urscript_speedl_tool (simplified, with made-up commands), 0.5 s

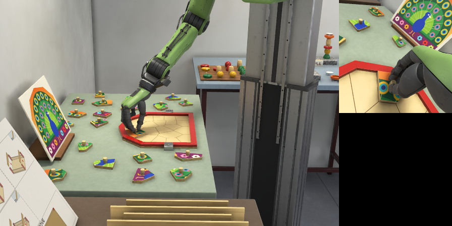R -116 589 1488, 5 99 -13, -91 0 -41, 4, tips 16 37 124, 24 57 126, 6 55 125, -10 42 58. Base. Camera 1404, 0 34 94, 100 -1 0

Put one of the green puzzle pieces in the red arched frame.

speedl(in_tool([-0.001, 0.001, 0.005, -0.01, 0.00, 0.00]), a=5)
rq_move(232)
set_thumb([-0.003, -0.020, 0.004])
set_index([0.002, 0.015, 0.002])
set_middle([0.001, 0.009, 0.001])
set_ring([0.000, 0.000, 0.000])
set_base([0.000, 0.000, 0.000])
